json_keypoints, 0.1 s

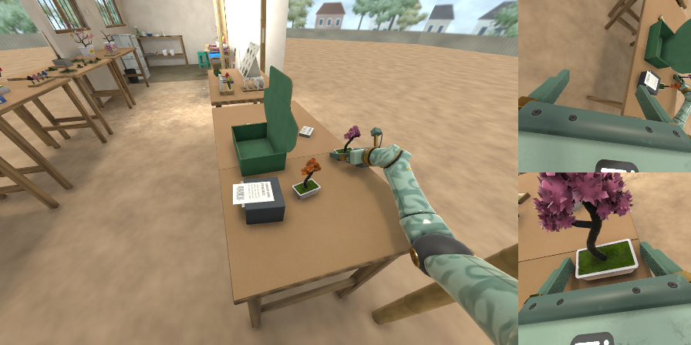R 762 -501 744, 87 5 -49, 6 -100 0, 110. L 414 345 1007, 63 -26 -73, 8 -92 39, 110. Base. Head -12 42. Camera 247 -17 1174, 73 -16 -67, -21 -98 0
{"right": {"points": [657.0, -507.1, 802.2, 757.9, -436.1, 743.8, 765.5, -565.9, 743.9]}, "left": {"points": [338.5, 375.3, 1095.1, 419.4, 284.9, 1032.5, 409.1, 404.2, 981.9]}, "base": [0.0, 0.0, 0.000], "head": [-0.211, 0.732]}

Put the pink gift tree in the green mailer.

{"right": {"points": [662.2, -506.0, 799.9, 763.3, -436.3, 741.5, 770.6, -564.1, 741.8]}, "left": {"points": [338.3, 375.3, 1095.2, 419.1, 284.8, 1032.7, 408.9, 404.1, 982.0]}, "base": [-0.1, 0.1, 0.001]}
